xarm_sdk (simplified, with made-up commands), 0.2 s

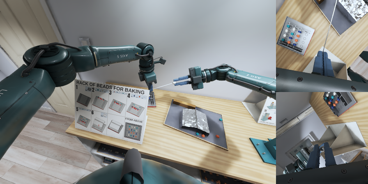R 557 -234 252, 22 89 -39, -45 -27 -85, 13. L 533 -90 227, 4 -21 -98, -99 -16 0, 1. Base. Camera 113 -4 571, 76 -3 -65, -4 -100 0
right.set_servo_cartesian([556.6, -234.3, 251.6, -114.8, 20.0, -22.8])
right.set_gripper_position(102)
left.set_servo_cartesian([533.4, -90.1, 227.3, -179.8, -12.2, -81.0])
left.set_gripper_position(7)
base.move(0.0, 0.0, 0.0)

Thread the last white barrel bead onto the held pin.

right.set_servo_cartesian([556.0, -225.3, 249.6, -114.8, 20.0, -22.7])
right.set_gripper_position(81)
left.set_servo_cartesian([533.5, -90.1, 227.2, -179.8, -12.2, -80.9])
left.set_gripper_position(0)
base.move(0.0, 0.1, 0.0)
